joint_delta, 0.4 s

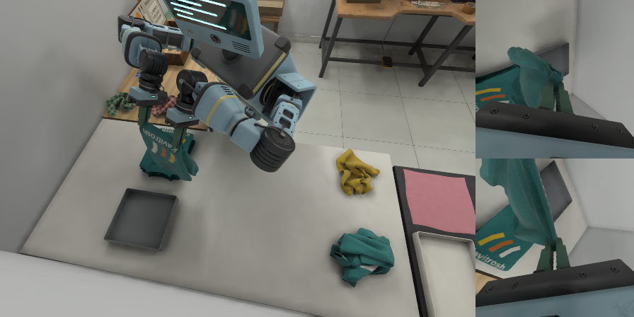R joints 147 20 -87 103 -99 83 -19, 539 -6 1120, 60 15 -78, 76 20 62, 7. L joints 145 35 -82 119 81 -104 5, 496 148 1113, 59 15 -79, 76 21 61, 7. Torso joints 360. Base. Camera 612 631 1741, -31 -41 -86, -76 65 -3

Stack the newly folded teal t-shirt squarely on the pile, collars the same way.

R501500500500500502502497 L500501500501501500498497 B501494494
